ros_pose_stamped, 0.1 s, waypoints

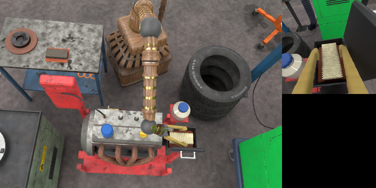R 189 1078 122, -71 35 -62, 44 90 1, 83. Camera 698 1239 1678, -22 -32 -92, -91 40 8
pose: {position: {x: 0.1895, y: 1.0785, z: 0.1224}, orientation: {x: -0.202, y: -0.876, z: -0.102, w: 0.426}}
gripper: {position: 0.0826}

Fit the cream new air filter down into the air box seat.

pose: {position: {x: 0.2129, y: 1.0538, z: 0.1789}, orientation: {x: -0.204, y: -0.875, z: -0.102, w: 0.426}}
gripper: {position: 0.1046}
